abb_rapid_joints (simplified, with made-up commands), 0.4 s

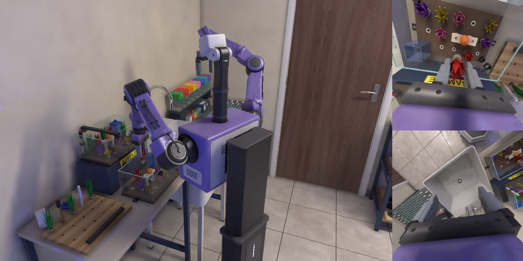R joints 160 37 39 68 77 145 137, 473 -348 538, 0 0 -100, 0 100 0, 94. L joints 140 2 24 98 -8 -56 71, 503 107 172, -1 1 -100, -38 92 1, 35. Torso joints 786. Base. Camera -699 858 929, 66 -63 -41, -70 -72 -1
T_ROB_R: MoveAbsJ [160.1,36.8,38.9,67.8,77.3,145.4,136.8], v10, fine, tool0;
T_ROB_R: g_MoveTo 94.0;
T_ROB_L: MoveAbsJ [139.8,1.5,23.8,97.6,-7.5,-55.8,70.7], v10, fine, tool0;
T_ROB_L: g_MoveTo 35.2;
Set_torso [786.0];
Set_base [0.0,0.0,0.0];

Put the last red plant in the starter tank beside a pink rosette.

T_ROB_R: MoveAbsJ [160.1,36.8,39.0,67.8,77.4,145.4,136.8], v10, fine, tool0;
T_ROB_L: MoveAbsJ [124.0,-8.5,23.6,82.3,-7.5,-51.9,71.9], v300, fine, tool0;
T_ROB_L: g_MoveTo 31.1;
